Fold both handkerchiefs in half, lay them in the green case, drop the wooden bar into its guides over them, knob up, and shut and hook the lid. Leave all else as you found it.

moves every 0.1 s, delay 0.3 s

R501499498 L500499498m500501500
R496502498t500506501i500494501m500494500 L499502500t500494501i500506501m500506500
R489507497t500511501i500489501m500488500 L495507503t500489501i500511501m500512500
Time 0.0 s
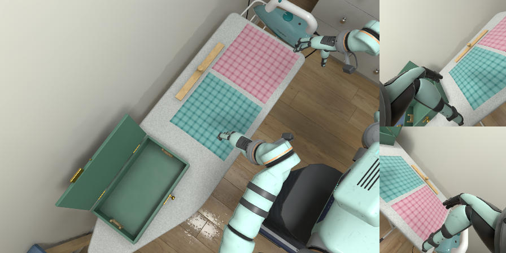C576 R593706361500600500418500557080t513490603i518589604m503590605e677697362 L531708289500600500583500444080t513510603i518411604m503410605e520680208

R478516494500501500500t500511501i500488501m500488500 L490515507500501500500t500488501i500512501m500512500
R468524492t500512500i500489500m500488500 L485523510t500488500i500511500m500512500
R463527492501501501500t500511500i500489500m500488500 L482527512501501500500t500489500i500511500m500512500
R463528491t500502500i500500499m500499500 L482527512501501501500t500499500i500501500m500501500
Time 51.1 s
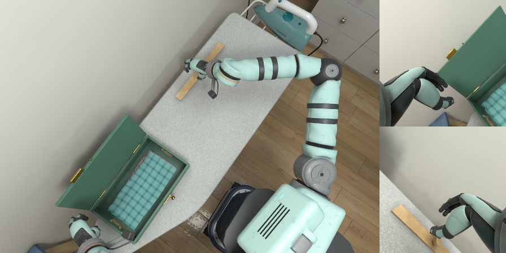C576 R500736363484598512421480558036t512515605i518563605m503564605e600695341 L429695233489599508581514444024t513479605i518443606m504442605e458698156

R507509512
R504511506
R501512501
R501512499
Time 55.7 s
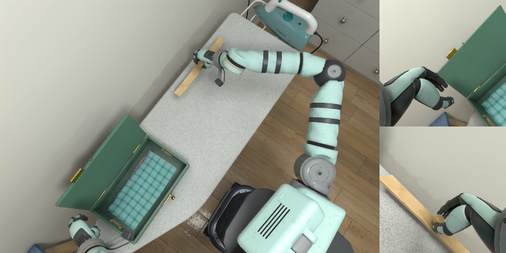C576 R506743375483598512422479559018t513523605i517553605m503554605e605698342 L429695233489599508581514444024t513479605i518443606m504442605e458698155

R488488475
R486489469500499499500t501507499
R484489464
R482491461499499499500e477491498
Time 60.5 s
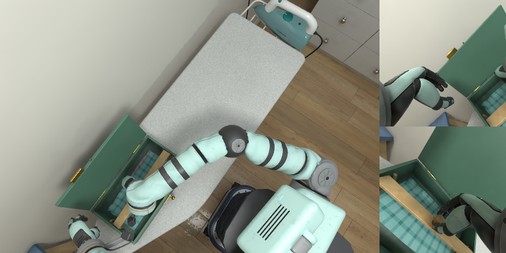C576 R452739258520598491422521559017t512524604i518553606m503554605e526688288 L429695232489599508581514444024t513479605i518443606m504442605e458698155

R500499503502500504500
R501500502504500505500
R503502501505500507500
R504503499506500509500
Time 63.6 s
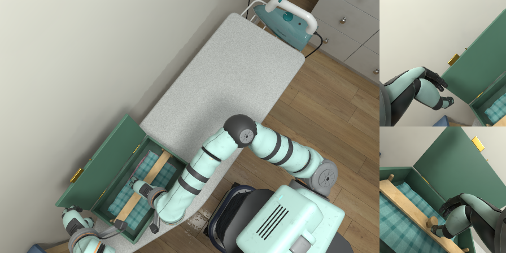C576 R455738259484598511420481557031t513517604i518562605m503562605e532682294 L425691241491599507582512443024t513479605i518443606m504442605e456696167

R528489509502489493500 L491493528500500500500
R533491511502487491500 L494495522
R535493511502485490500 L496497516
R530495510502487492500 L499500509
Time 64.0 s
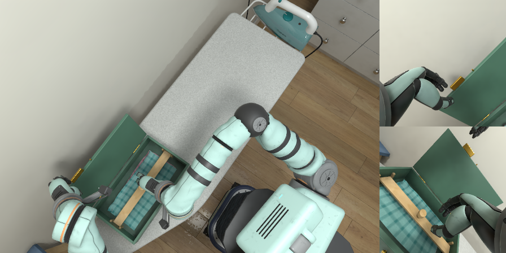C576 R464730262491599510414487549032t513517604i518562605m503562605e539676300 L418686258493600505582509443024t513479605i518443606m504442605e459691188

R522497507502491494500 L501503504
R512499503501495496500 L502513500
L503521497
L504520496
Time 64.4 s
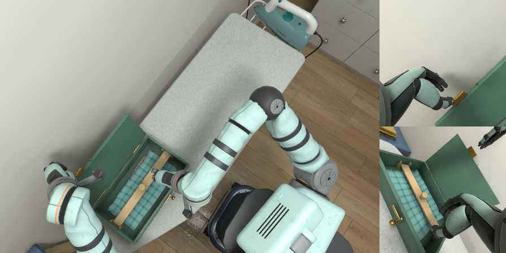C576 R476728266500599512405496532032t513517604i518562605m503562605e548673310 L415685265494600505582508443024t513479605i518443606m504442605e462689197

L504514496
L504507498
R502498500
hold
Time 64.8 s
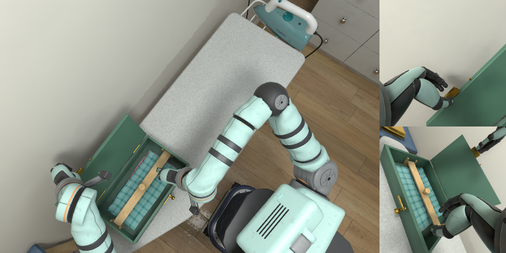C576 R480728267504599513403500525032t513517604i518562605m503562605e550673312 L416693265492600505582509443024t513479605i518443606m504442605e459694192

hold
hold
hold
hold
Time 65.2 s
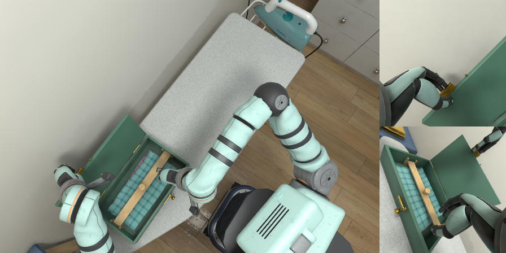C576 R481728267504599513403500526032t513517604i518562605m503562605e550673312 L417695265493600505582509443024t513479605i518443606m504442605e458696191

R501499500 L503498500
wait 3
R507498498501497500500t500501500m500499500 L507497496t500497499i500503499m500501499
R514498497503493499500t500505499i499498500m501498499 L514496491501500501500t501492498i500506498m500503499
R521498494505489499500t500501500i500501500m500499500 L524495484502500503500t500497499i500503499m500501499
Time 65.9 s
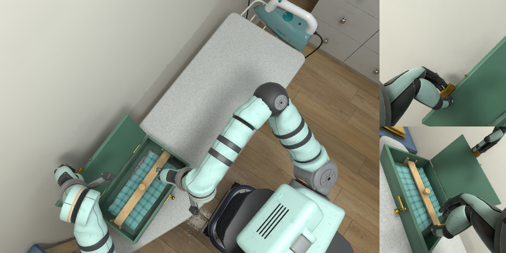C576 R480728267504599513403500526032t513517604i518562605m503562605e550673312 L417695265493600505582509443024t513479605i518443606m504442605e458696191

R526498492506486500500t500504500i500498500m500498500 L531496479502500504500t500493499i500505499m500503500
R527498490506485500500t500498501i500500501m500500501 L536499476503500504500t501489497i499508498m500504499
R525499490506485499500 L539503475503502504500t500504501i500497501m500499501
R521500491507484499500m500501500 L540510474504507504500e498512463
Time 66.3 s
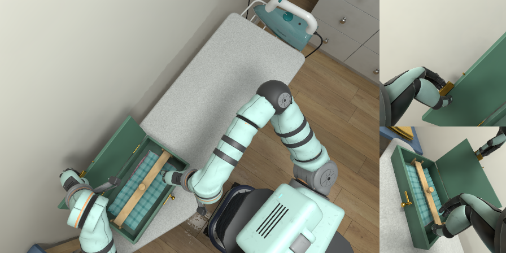C576 R484728266503599517402500518028t513520604i518561605m503560605e553671313 L421695262491599506582511443017t513475603i518446605m504444605e456696185

R516499493506484500500 L539516475504512505500t499512503i500491502m500496501
R510499494506484500500 L533519480503515504500t499509501i500493500m500494500
R507499496506484501500 L526518485503517503500t499507500i500495500
R504500497505484501500 L522518488503518502500t500505500m500497500
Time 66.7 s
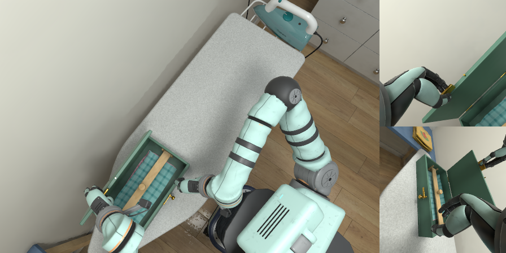C576 R496728262497596528400500492029t513519605i518561606m503560606e557670315 L438697250482597514577522441015t513473603i518447605m504445605e455699168

R500502496505485501500 L520517491503518502500
R498504494505485502500 L517518493504519502500t500507499i500494500m500494500e504529477
R497505492505484503500 L516518493504519501500t500507499i500494500e505530480
R495507490505484503500 L515519494503518501500t500506499e505529483
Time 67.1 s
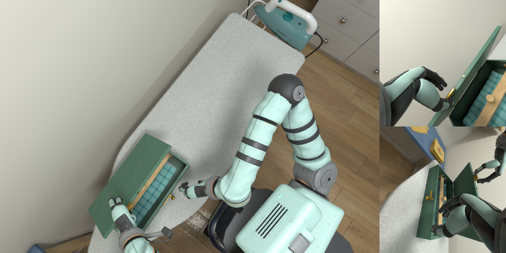C576 R499728260489593534405500470030t513518605i518561606m503561605e560670317 L449705244480595523562530427030t513483605i518440605m504440605e456707153

R494509488505484503500 L514522496503518501500t500504500
R492510487504484504500 L513523497503519500500t500507500i500493500m500493500
R490511485504484504500 L512523497502518500500t499507500i500493500
R489512483504484504500 L512524497502516500500
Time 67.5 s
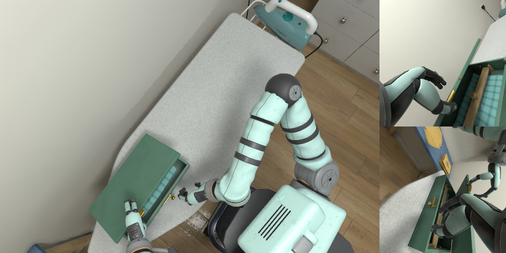C576 R496731256476589538416500446030t513518605i518561606m503561605e557672317 L458714240486593534535537414044t513491604i518434605m504434605e458719143

R489512483504484505500 L511525497501514500500e506535499
R492509486502488504500e489506495 L509526497500511500500t498499500
R495505491501492503500e494501494 L507526497500508500500t498498500
R498502495e497500497 L506522498t497497500
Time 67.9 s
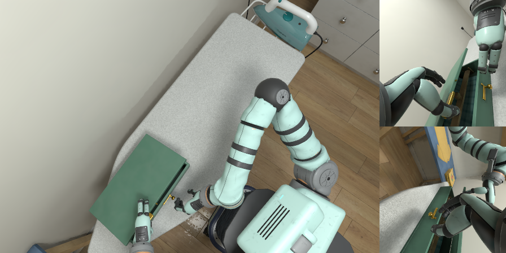C576 R492735251464585537430501429030t513518605i518561606m503561605e551676316 L463724239494592539514540409058t514499604i518428605m504428605e461733138

L505517498t497496500
R501499501500499500500 L505510497500501500500t498496500
L507503497t498495500
L509498496
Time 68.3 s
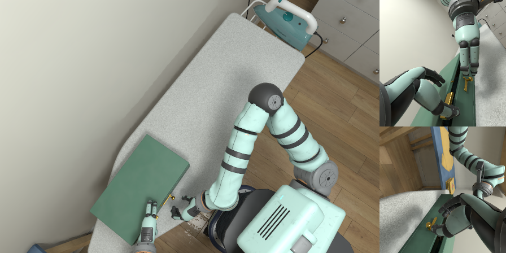C576 R487739245453582533442500418030t513518605i518561606m503561605e548677313 L466737238500591541501541409059t513499604i518427605m504427605e465745137

L509496495t501498500
L506496496
hold
hold
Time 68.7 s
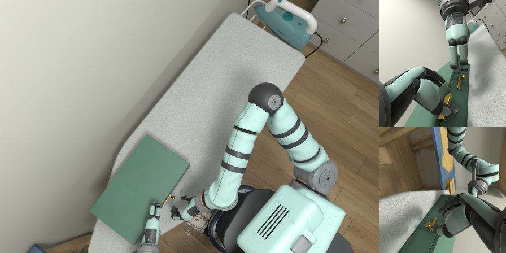C576 R487739245453582533443500418030t513518605i518561606m503561605e548677314 L469740236500591541500541409055t511495604i518427605m504427605e467747135

hold
hold
R500501501t500501500i500499500m500499500 L499491498
R498505503e498501498 L496484495
R496509504e498499497 L491482492
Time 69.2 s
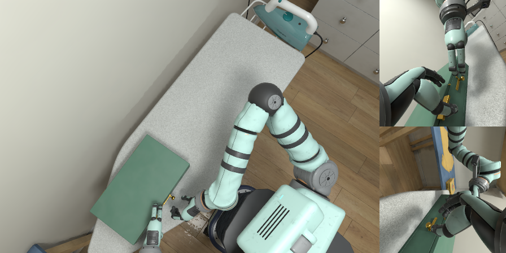C576 R487739245453582533443500418030t513518605i518561606m503561605e548677314 L470739235500591541500541409054t512494604i518427605m504427605e467746134

R495511505e496504499 L485483491
R494512506e496504499 L474489496
R493512506e496501497 L467496503
R494509505e496503498 L471502506
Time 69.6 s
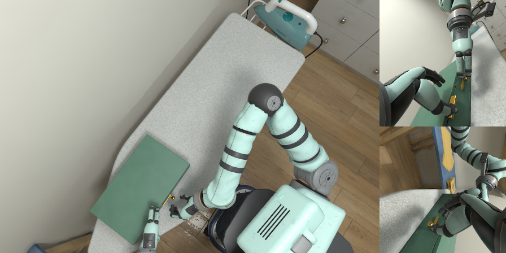C576 R486741246453582533443500418028t513519605i518560606m503560605e547677313 L468735233500591541500541409054t512494604i518427605m504427605e467742132

R498506503 L479506505
R500502502 L489508504
L495506502
L499503501
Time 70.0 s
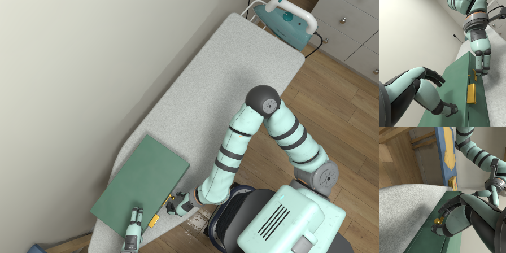C576 R482747248453582533443501418028t513519605i518560606m503560605e546677312 L456732233501591541500541409054t512494604i518427605m504427605e465742135

L501502501t499501501
L501502501t499502501
Rt500503500i500495500m500497500
R501499500t500505500i500493500m500495500 Lt499503500
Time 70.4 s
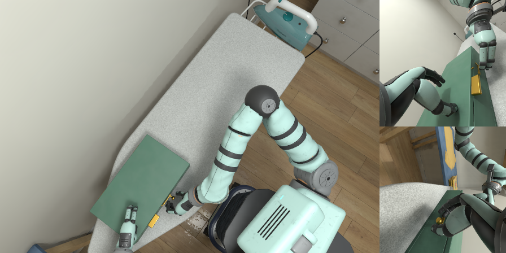C576 R482748249453582533443500418028t513519605i518560606m503560605e546678312 L451735234500591541500541409053t513493604i518427605m504427605e465744137

Rt500505500i500493500m500495500 Lt499504500
Rt500505500i500493500m500495500
Rt500504500i500493500m500495500 Lt499505500
Rt500505500i500493499m500495500
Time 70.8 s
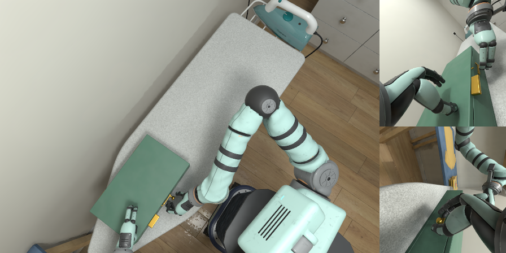C576 R482749249453582533443500418023t513521605i518557606m503558605e545678312 L451735234500591540500540409052t513492605i518427605m504427605e465744137

Rt500505500i500492499m500495500
Rt500503500i500493500m500495500 Lt499506500
Rt500500499i500499500m500494500
Rt500504499i500498499m500499499 Lt498506500
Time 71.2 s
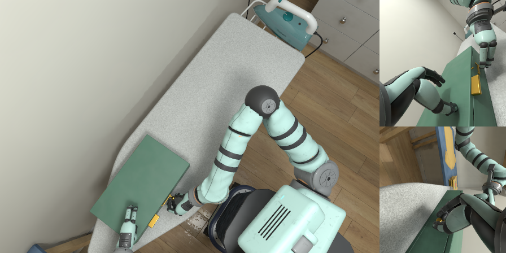C576 R482749249453582533443500418011t513526605i518548606m503552605e545678312 L451735234500592540500540408053t513493605i518427605m504427605e465744137

Rt500509497i499497498m500498498
Rt500508498m500500498 Lt498507499
Ri500498499m500498499
R500495500t500505499 Lt498508499
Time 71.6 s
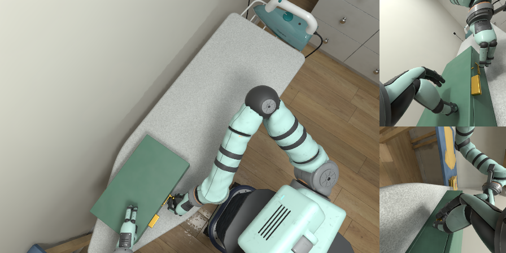C576 R482748249453582533443500418007t513527605i518545606m503548606e545678312 L451735234500591540500540409053t513493605i518427605m504427605e465744137

R499491499
R498487498t499505499m501497499
R497484496t499507498
R495485492t499508498i500499500
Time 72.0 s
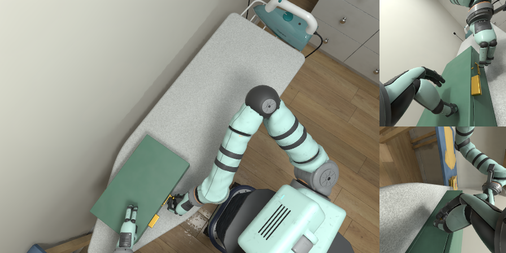C576 R482748249453582533443500418004t513529604i518543605m503549605e546678312 L451735234500592540500540408054t513493604i518427605m504427605e465744137

R492488489i499498500 Lt499508500
R490491487i499498499
R490495487
R491497489t501507498
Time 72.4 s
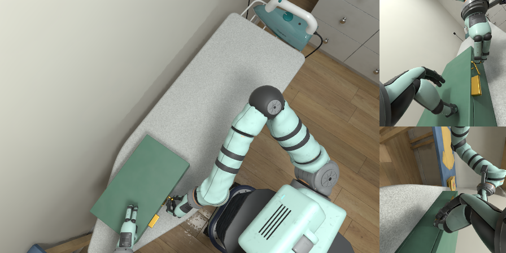C576 R481742247453582533443500418003t513529605i518543604m504547605e547674310 L451735234500591540500540409054t512494604i518427605m504427605e465744137

R493499493t501506498m500497499
R495499497m500498499
Ri500499500 Lt500509499
Rt498507498
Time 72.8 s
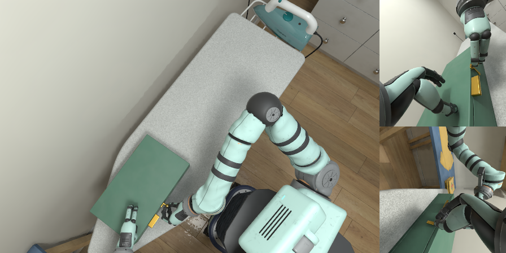C576 R478739242453582533443501418002t513530605i517541604m504548605e544673305 L451735234500591540500540409053t512493605i518427605m504427605e465744137

hold
Lt500509499
Rt497504499i501503501m500502501
Rt497498500i501511502m500507501
Rt497493500i501515502m500510501 Lt500509499
Rt496493500i500513501
R499500500t495493500
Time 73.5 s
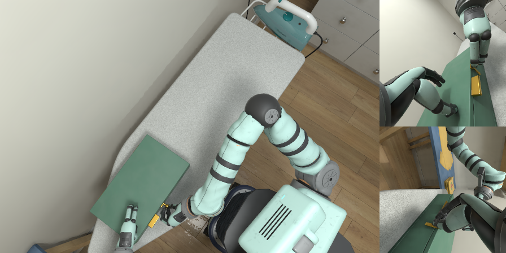C576 R477739241453582533443501418002t516529605i517541604m504546604e544673304 L451735234500591540500540409054t512494604i518427605m504427605e465744137

Rt495494500
Rt494495500
R500498501t494494500i500502500m500502500 L501501500t499509499
R503495499t495490499i500507500m500507500 L501497500t500508499
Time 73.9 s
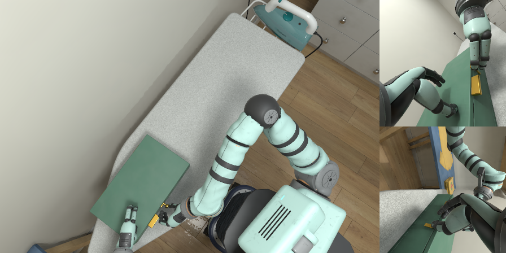C576 R477739240453582533443500418019t516524604i518555606m504556605e543673304 L451735234500591541500541409054t513494604i518427605m504427605e465744137

R507489496t498489499i500509500m500509500 L501490500
R511482493t501494500 L502479500t500503500
R514476494t503501501i500502500m500502500 L502471499t500496501
R518474502t503499501i500505500m500505500 L498468493t500494501
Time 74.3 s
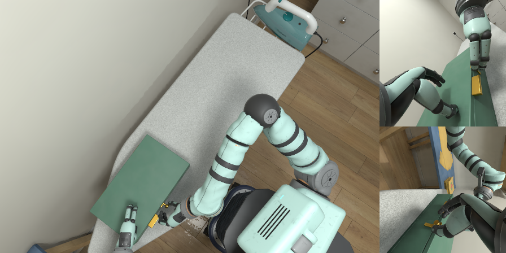C576 R477739241453582533443500418026t511518604i518557606m504557605e544673304 L451735234500591540500540409055t513495604i518427605m504427605e464744137

R521474512t502497501i500506500m500506500 L492468486e498484499
R526474524t501496500 L486469477e501486495
R529474532 L482471470e503485491
R526480530e540493521 L484478472t500499500
